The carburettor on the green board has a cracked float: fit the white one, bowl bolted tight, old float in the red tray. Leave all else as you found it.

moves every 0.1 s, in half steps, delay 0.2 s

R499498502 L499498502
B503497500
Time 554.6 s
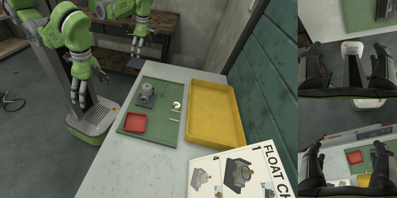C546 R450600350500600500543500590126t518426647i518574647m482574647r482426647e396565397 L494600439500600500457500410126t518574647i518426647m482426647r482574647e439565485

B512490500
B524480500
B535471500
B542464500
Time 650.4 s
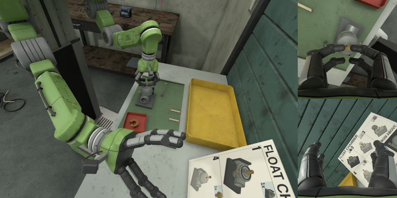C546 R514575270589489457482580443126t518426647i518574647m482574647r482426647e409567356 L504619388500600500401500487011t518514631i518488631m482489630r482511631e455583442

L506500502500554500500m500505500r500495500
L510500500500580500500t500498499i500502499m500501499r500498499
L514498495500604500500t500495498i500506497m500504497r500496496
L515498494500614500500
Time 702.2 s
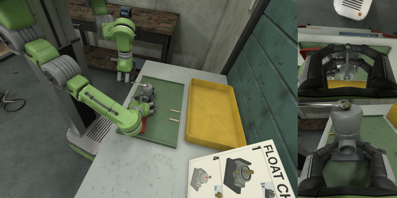C546 R502639375521547586597500477040t518471646i518527647m482552646r482448646e425582355 L479619388500600500521500598010t519513629i518488629m482489628r482512628e443575454

Rt500505500
Rt500510497i500483495m500481500r500519500
Rt500522490i500465485m500460494r500539494 L500498503500502500500
R499500502t500533483i500452473m500442484r500555485 L502498511500512500500
R499502502i500454473 L504498521500522500500
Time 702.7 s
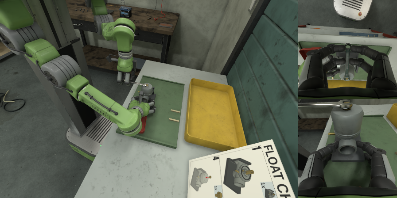C546 R502639375521547586597500477035t518476647i518526647m482552646r482450646e425582355 L479619388500600500521500598010t518513629i518488629m482489628r482512628e443575454

R498506499i500455474r500554485 L509498532500534500500
R498508499i500457475 L514500538500544500500
R497510498m500445485 L520500543500552500500e487502520
R497514498 L526500545501558498500e489506517
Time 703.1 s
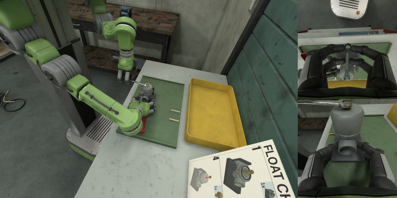C546 R502639375520548585597500477029t518478646i518523646m482550646r482451646e426582355 L480619392500600500535500594010t518513629i518488629m482489628r482512628e441574456

Ri500457474 L532500544501560498500e490504513
L535502539501558498500e495500506
L537502533501556498500e499500502
L541500531501558498500e504502495
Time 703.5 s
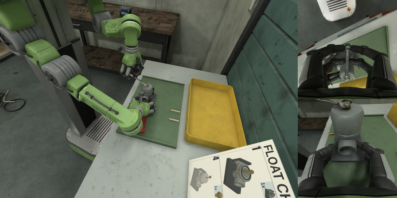C546 R502639375520548585597500477029t518478646i518522646m482550646r482451646e426583355 L485619401500600500569500573010t518513629i518488629m482489628r482512628e439574460

L545498527503558500500e510500490
R497514498 L547500521501556498500
L549500518501556498500
Re500502497 L553500513501558498500e523498483
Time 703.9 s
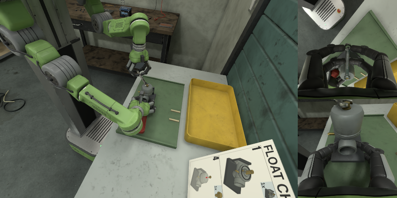C546 R502639375520548585597500477029t518478646i518522646m482550646r482451646e426583355 L493619407500600500592500540010t518513629i518488629m482489628r482512628e440574459

L552500507501556498500e527498481
L549500502501552498500e527494481
L544500498500546500500e526494482
Re500502497 L539500495500540500500e525504484
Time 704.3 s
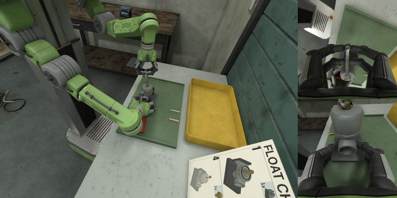C546 R502639375520548585597500477029t518478646i518522646m482550646r482451646e426582355 L503619409500600500600500502010t518513629i518487629m482489628r482512628e445573455

L535500494500534497500
L529500495500528497500
L519498495501518498500i500517489
hold
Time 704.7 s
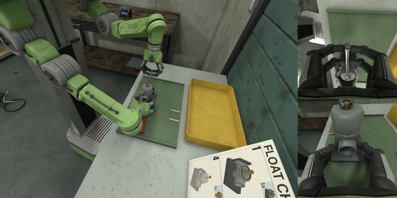C546 R502639375520548585597500477029t518478646i518522646m482550646r482451646e426582355 L510619409499600500597501474010t518512629i518487629m482489628r482512628e450573452

hold
hold
L500500500498496499500
L493500502498490499500
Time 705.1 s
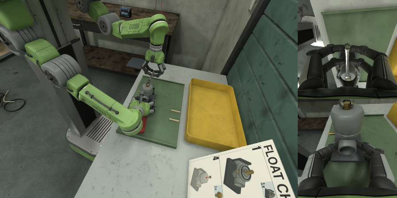C546 R502639375520548585597500477029t518478646i518522646m482550646r482451646e426582355 L512619408500600500594500467010t518512629i518487629m482489628r482512628e451572451

L489500504500486500500
L489500504500486500500
hold
L498500503
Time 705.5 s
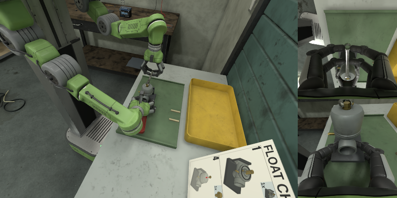C546 R502639375520548585597500477029t518478646i518522646m482550646r482451646e426582355 L510619409500600500597500474010t518513629i518487629m482489628r482512629e450573452

L499500504
L500500507
L500500507
L500500507
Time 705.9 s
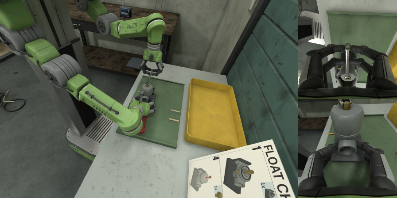C546 R502639375520548585597500477029t518478646i518522646m482550646r482451646e426582355 L510619410500600500597500477010t518513629i518487629m482489628r482512629e448573453

L500500507
L497500510502498501500
L486500509502486501500
L471500508500472500500
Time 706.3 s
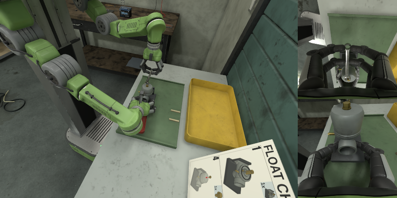C546 R502639375520548585597500477029t518478646i518522646m482550646r482451646e426582355 L509619412500600500597500477010t518513629i518487629m482489628r482512628e447573454

L456500505500458500500
L444502498500446500500
L431500488502432501500
L418500473500418503500
